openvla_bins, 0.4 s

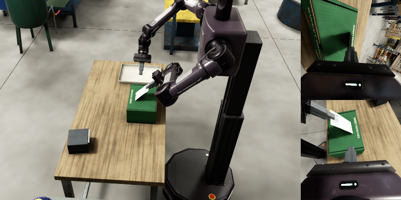R -62 -175 1983, -11 99 -9, -99 -11 8, 0. L -12 -78 1868, -76 47 44, -64 -61 -47, 0. Base. Camera 1332, 3 -76 -65

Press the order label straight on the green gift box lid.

123 180 91 128 128 128 1 145 151 146 128 128 128 0 128 128 128
